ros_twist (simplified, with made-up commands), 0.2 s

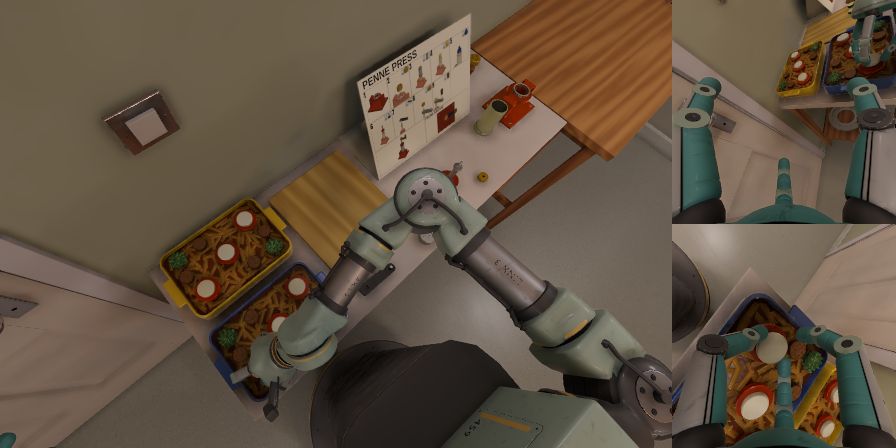R 384 201 88, 11 50 -86, 94 24 26, 40, tips 0 -30 147, 22 12 146, -26 15 147. L 442 463 247, 57 -74 -34, -81 -58 -9, 142, tips 0 82 147, 71 -41 147, -71 -41 147. Base. Camera 331 96 840, 26 -28 -92, -61 -79 7

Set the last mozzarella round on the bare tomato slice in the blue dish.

right_twist: {linear: {x: 0.001, y: 0.001, z: -0.028}, angular: {x: 0.00, y: 0.00, z: 0.00}}
right_gripper: {position: 0.025}
right_thumb: {thumb_x: 0.000, thumb_y: 0.000, thumb_z: 0.000}
right_index: {index_x: 0.000, index_y: 0.000, index_z: 0.000}
right_middle: {middle_x: 0.000, middle_y: 0.000, middle_z: 0.000}
left_twist: {linear: {x: 0.000, y: -0.002, z: 0.001}, angular: {x: 0.00, y: 0.00, z: 0.00}}
left_gripper: {position: 0.142}
left_thumb: {thumb_x: 0.000, thumb_y: 0.000, thumb_z: 0.000}
left_index: {index_x: 0.000, index_y: 0.000, index_z: 0.000}
left_middle: {middle_x: 0.000, middle_y: 0.000, middle_z: 0.000}
cmd_vel: {linear: {x: 0.000, y: 0.000}, angular: {z: 0.00}}
